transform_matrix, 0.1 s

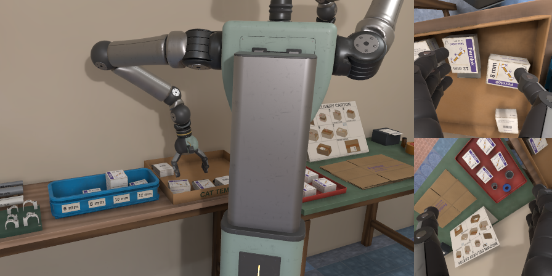R 537 -161 1292, 0 0 -100, 0 100 0, 126, tips 0 -75 145, 23 74 147, 0 74 147, -23 74 147. L 272 312 908, 7 -17 -98, -41 90 -18, 91, tips 0 55 145, 23 -54 147, 0 -54 147, -23 -54 147. Base. Camera -1098 -35 1488, 93 19 -30, 21 -98 2
right matrix: -1.000 0.000 -0.003 0.537 0.000 1.000 -0.002 -0.161 0.003 -0.002 -1.000 1.292; gripper: 0.126; thumb: 0.000 -0.075 0.145; index: 0.023 0.074 0.147; middle: 0.000 0.074 0.147; ring: -0.023 0.074 0.147
left matrix: -0.911 -0.407 0.069 0.272 -0.413 0.896 -0.166 0.312 0.006 -0.180 -0.984 0.908; gripper: 0.091; thumb: 0.000 0.055 0.145; index: 0.023 -0.054 0.147; middle: 0.000 -0.054 0.147; ring: -0.023 -0.054 0.147
base: 0.000 0.000 0.000

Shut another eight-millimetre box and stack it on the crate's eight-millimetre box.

right matrix: -1.000 0.000 -0.001 0.536 0.000 1.000 -0.002 -0.161 0.001 -0.002 -1.000 1.292
left matrix: -0.909 -0.410 0.076 0.274 -0.417 0.893 -0.172 0.301 0.003 -0.188 -0.982 0.889; gripper: 0.092; thumb: 0.000 0.056 0.145
